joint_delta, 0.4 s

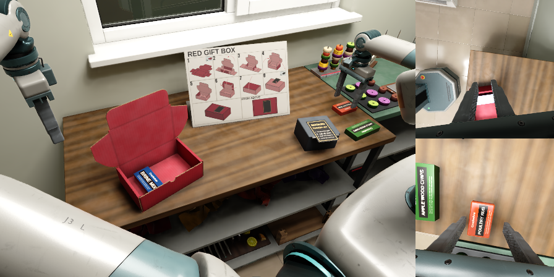R joints 85 71 -88 66 89 -86 -87, 578 -695 50, 0 0 -100, 99 -13 0, 84. L joints 129 43 -123 78 -62 92 -57, 653 382 313, 0 0 -100, 100 9 0, 30. Torso joints 612. Base. Camera 30 357 751, 63 -40 -67, -54 -84 0

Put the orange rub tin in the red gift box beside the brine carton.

R466506493506509538499500 L500500500501500500500500 B500500500
